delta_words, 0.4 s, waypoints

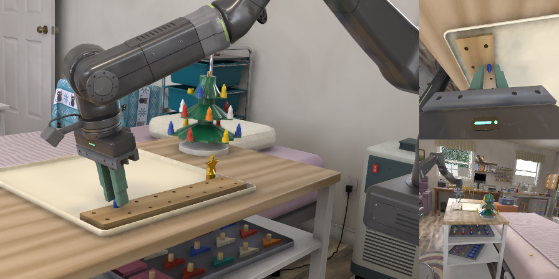R -141 321 932, 17 97 18, -71 0 70, 22. Base. Camera 1158, 1 22 97, 100 -6 0

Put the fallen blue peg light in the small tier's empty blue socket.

R down 3 tipaway 0 close 2 B500500500
